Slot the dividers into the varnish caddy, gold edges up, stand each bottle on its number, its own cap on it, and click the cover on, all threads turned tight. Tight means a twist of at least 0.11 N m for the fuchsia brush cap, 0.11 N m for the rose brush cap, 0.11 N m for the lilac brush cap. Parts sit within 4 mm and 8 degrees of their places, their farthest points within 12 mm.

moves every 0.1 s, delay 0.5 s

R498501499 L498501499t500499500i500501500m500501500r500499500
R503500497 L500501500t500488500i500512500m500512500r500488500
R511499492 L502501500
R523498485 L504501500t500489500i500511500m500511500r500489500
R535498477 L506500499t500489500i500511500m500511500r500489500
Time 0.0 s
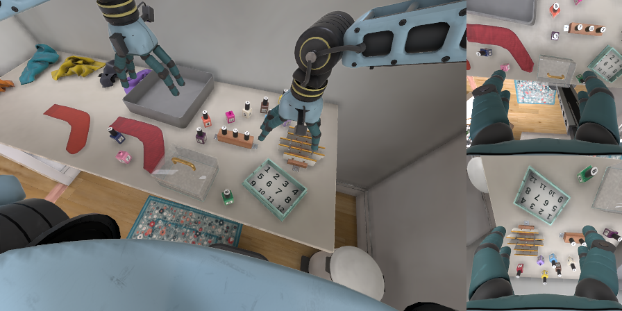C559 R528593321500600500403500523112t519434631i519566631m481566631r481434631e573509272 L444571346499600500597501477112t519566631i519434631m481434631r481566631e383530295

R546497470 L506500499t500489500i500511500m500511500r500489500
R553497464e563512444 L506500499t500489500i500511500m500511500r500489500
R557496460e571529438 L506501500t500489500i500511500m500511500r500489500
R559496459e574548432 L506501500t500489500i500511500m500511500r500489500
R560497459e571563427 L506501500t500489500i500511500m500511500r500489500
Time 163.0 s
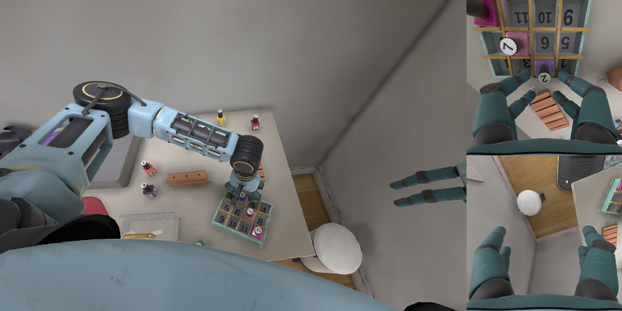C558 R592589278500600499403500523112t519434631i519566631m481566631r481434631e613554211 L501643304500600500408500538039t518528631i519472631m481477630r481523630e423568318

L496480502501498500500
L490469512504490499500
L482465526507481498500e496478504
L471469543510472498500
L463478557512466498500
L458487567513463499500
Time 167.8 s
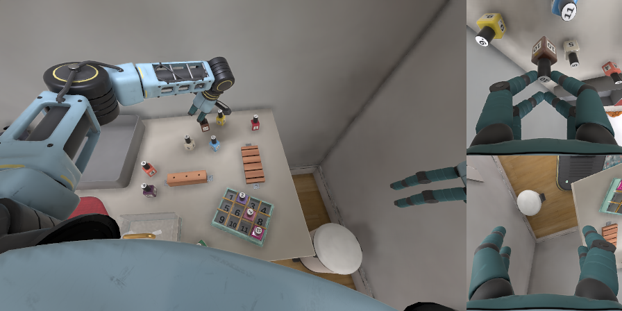C559 R592589277500600499403500523112t519434631i519566631m481566631r481434631e613554211 L459623373454587520460501408015t519515630i519484630m481494628r481506628e418558319

L519500425499482501500t500493498i501512496m500502499r500498499e539474503
L519501425499482501500t500495498i501509497m500501500r500499500e541478502
L519501425499481500500t500496499i501507498m500498501r500502501e543482501
L519501425499481500500t500497499i501506498m500497501r500503501e543490501
L519501426499482500500i501505498m500497501r500503501e544497501
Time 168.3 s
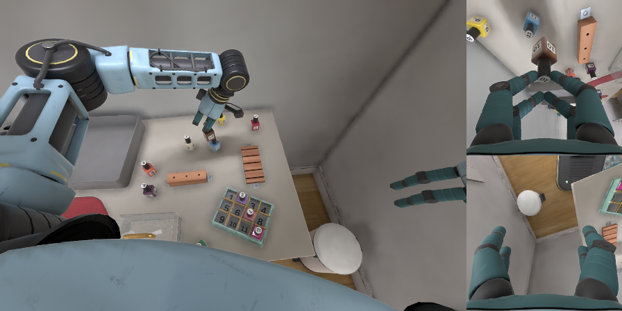C558 R592589278500600499403500523112t519434631i519566631m481566631r481434631e614554211 L467612349451587510481501402015t519516631i519484630m481493628r481507628e418549319

L519501426498482500500t500498499i501504499m500497501r500503501e546502500
L520503426498482500500t500497499i501505499e549505499
L519506427499482500500t500496499i501507498m500499500r500501500
L517512433499483500500t500495498i501509497m500503499r500497499
L514517443499485500500t500494498i501509497
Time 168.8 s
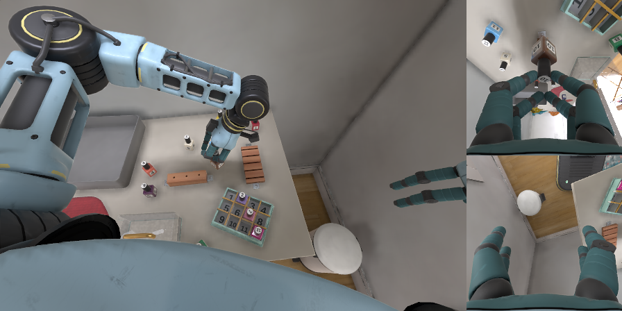C558 R592590278500600499403500523112t519434631i519566631m481566631r481434631e613554211 L476611319450587499505501400016t519516631i519484631m481492629r481508629e425540320

L509520459499489500500i501510497r500496499
L505521475499492500500i501509496r500498499
Li501509497
L500509495500497499500t500495499i501508497m500499500r500501500
Lt500496499i501507498
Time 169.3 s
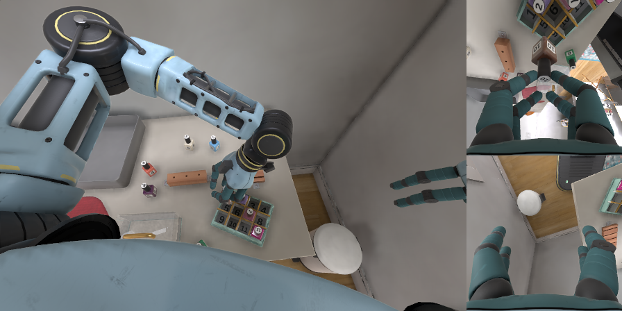C558 R592589278500600499403500523112t519434631i519566631m481566631r481434631e613554211 L485613291452587487528501404016t519516631i519484631m481490629r481510629e436541320

Li501507498
L497502500i501506498r500502501
Li502506498m500499501
Li502506498
Lt500496499i502506498m500499501
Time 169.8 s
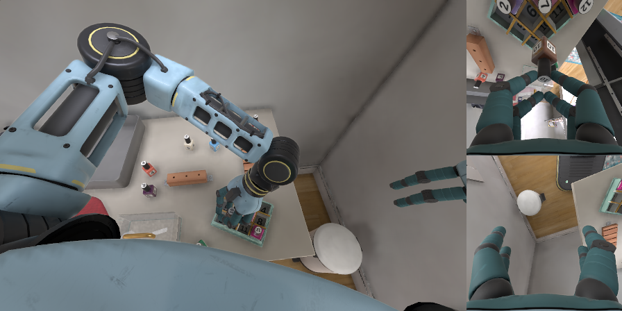C558 R592589278500600499403500523112t519434631i519566631m481566631r481434631e613554211 L488619280453586481538500407016t519516631i519484631m481492628r481507628e442546320

Li502506498
L498501500t500497499i502505498m500499500r500501500
Li502505498r500502500
Li502504499m500498500r500502501
Li502505499
Lt500496499i502507498m500501500r500498500
L497501501t500495499i502509497m500503499r500497499
Li502509497
Li502507498
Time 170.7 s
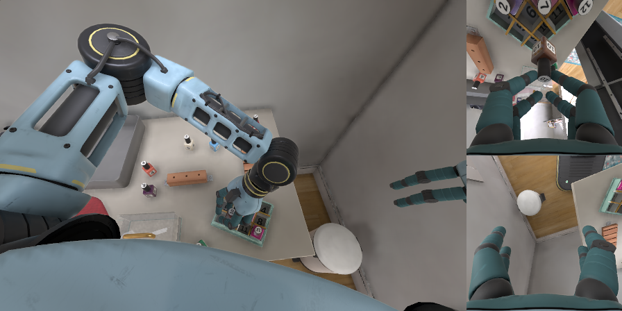C558 R592589278500600500403500523112t519434631i519566631m481566631r481434631e613554211 L488619280454587481539500408016t519516631i519484631m481490629r481511629e442546320

Lt500497498i502506498m500499500r500501500
Lt500497499i502505499m500497501r500503501
Lt500498499i501504499
Li501505499m500499501r500501501
Lt500496499i501507498m500501500r500499500
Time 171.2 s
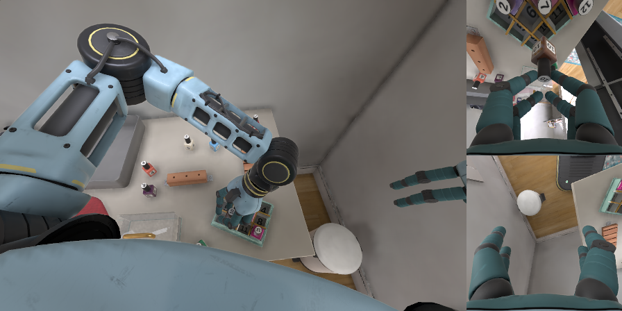C558 R592589278500600500403500523112t519434631i519566631m481566631r481434631e613554211 L488619280454587481539500408016t519516631i519484631m481491629r481509629e442546320

L497507500i501507498
L498517500499501501500i502506498
L498526500t500497499i502505498m500499500r500501500
L499530500i501504498
L498531501i501503499m500498501r500502501
L498529500t500498500i501503499m500498501
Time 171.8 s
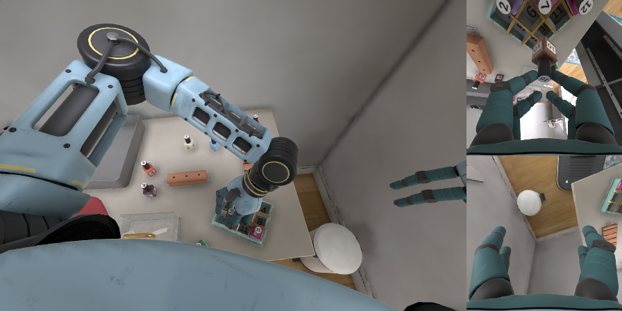C558 R592589278500600500403500523112t519434631i519566631m481566631r481434631e613554211 L488619280454587481539500408016t519516631i519484631m481489630r481511630e442546320

L497527500t500497499i501505498m500499500r500501500
L498524500i501506498m500501499r500499499
L497519500i501505499m500500499r500500499
L498513500t500498499i501504499
Lt500496499i501507498m500502500r500499500
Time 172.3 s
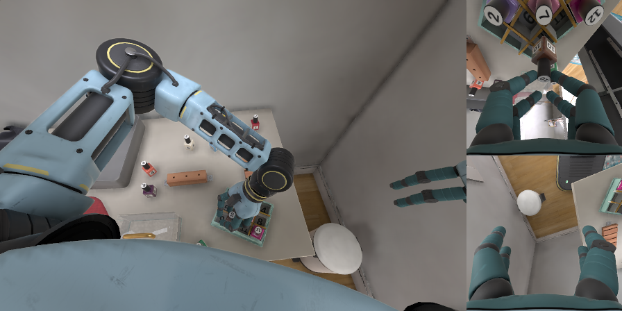C558 R592589278500600499403500523112t519434631i519566631m481566631r481434631e613554211 L488629280453586480538499407017t519516631i519483631m481489630r481511630e444551320

Lt500495498i501510497m500504499r500496499
Lt500493498i501512496m500507498r500493498
Li502511496m500505498r500495498
Lt500494499i502509497m500501500r500499500
Lt500496499i502507498m500498501r500502501
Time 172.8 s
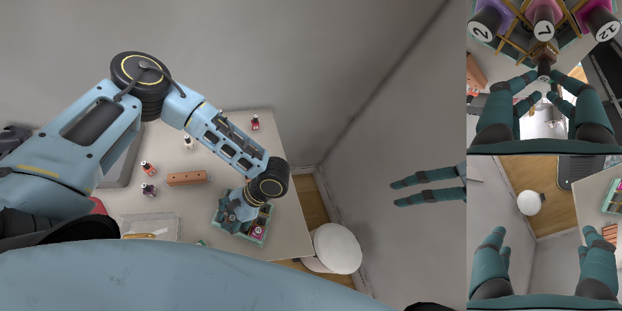C558 R592589278500600500403500523112t519434631i519566631m481566631r481434631e613554211 L488637280453586480538499407017t519516631i519483631m481488629r481512630e446555319

Lt500497499i502505498m500496501r500503501
Li502504498m500496501r500504501
Lt500498499i501504499m500496501r500504501
L497504501i501503499m500497501
L496509501500500499500i501503499r500502501
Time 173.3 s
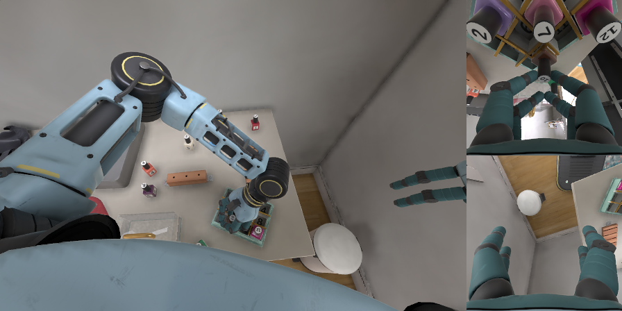C558 R592589278500600500403500523112t519434631i519566631m481566631r481434631e613554211 L488637280453586480538499407016t519516631i519484631m481493628r481507629e446556319

L496511501t500496499i501506498m500501500r500499500
L497509500t500495499i501508498m500504499r500497499
Li501509498r500496499
Li501507498m500502499r500498499
Lt500497499i501506498m500499500r500501500
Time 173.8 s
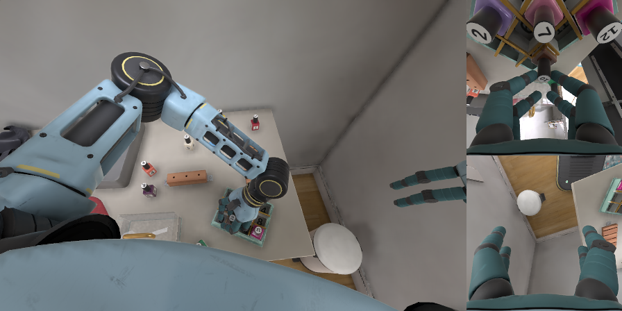C558 R592589278500600500403500523112t519434631i519566631m481566631r481434631e613554211 L488637280453586480538499407017t519516631i519483631m481488630r481512630e446556319

Li501505498m500498501
Lt500498499i501504498m500497501r500503501
Li501503499m500497501
Li501503499r500502501
Lr500502501
Li501505499r500501500
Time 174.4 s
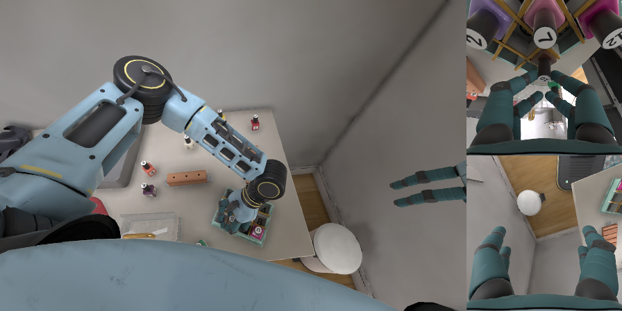C558 R592589278500600500403500523112t519434631i519566631m481566631r481434631e613554211 L488640280454586480538499407016t519516631i519484631m481490629r481510629e446557319

L497502501t500499500i500502499m500501500r500499500
L497503501t500501500i500501500r500499500
Lt500502500i500498500m500498500r500502500
L498503500t500504500i500496500m500495500r500505500
L498497500t500510500i500489500m500487501r500513501e519499495
L498488500i500491500m500488501r500512501e517494496
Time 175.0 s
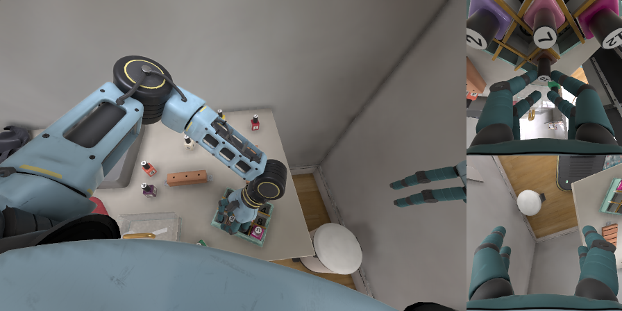C558 R592589278500600500403500523112t519434631i519566631m481566631r481434631e613554211 L488640280454586480538499407017t519516631i519483631m481488630r481513630e446557319

L495478505t500506500m500490501e509485499
L490469513500499500500r500505500
L482468526500498500500m500497500r500503500
L474474541500497500500
L468483552500496500500
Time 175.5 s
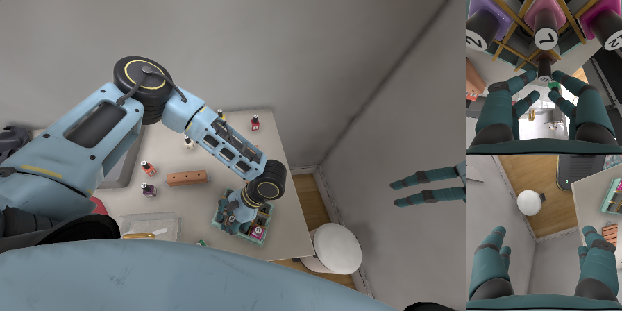C558 R592589278500600500403500523112t519434631i519566631m481566631r481434631e613554211 L488640280454586480538499407026t519521631i519479631m481483630r481517631e446557319

L464490559500496500500
L462495562501496501500
L462498563501497501500
L462500563501497501500e486493498
L462500563501497501500
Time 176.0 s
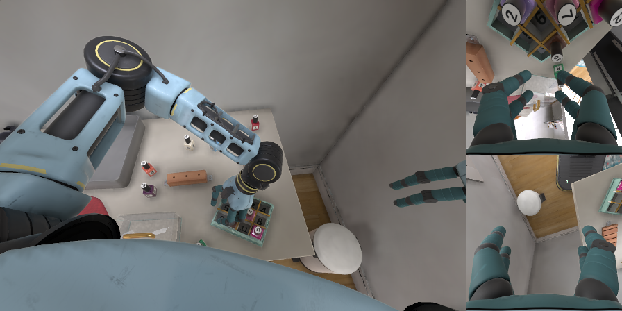C558 R592589278500600500403500523112t519434631i519566631m481566631r481434631e613554211 L484629287455587479539499408038t519527631i519473631m481474631r481526631e437550321

L461500563501496501500
L461500563501496501500
L461500563501496500500
L461501563501497500500
L462503563501497500500
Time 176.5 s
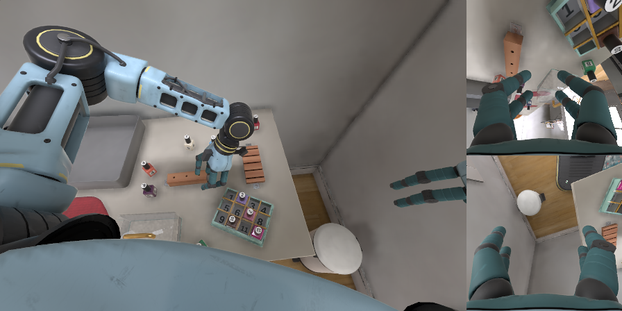C558 R592589278500600500403500523112t519434631i519566631m481566631r481434631e613554211 L470626310456587477545498410038t519527631i519473631m481473631r481527631e421546320

L462506563501497501500e520506505
L466513557501497501500
L471521548502497501500
L479526534
L487526520
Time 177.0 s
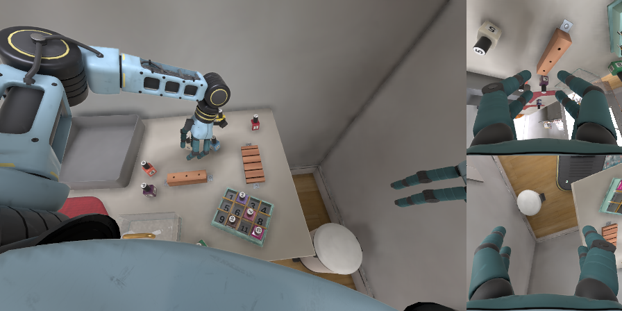C558 R592589278500600500403500523112t519434631i519566631m481566631r481434631e614554211 L456625335457587474550498413038t519527631i519473631m481473631r481527631e413546318

L494521509
hold
hold
L499504500
hold
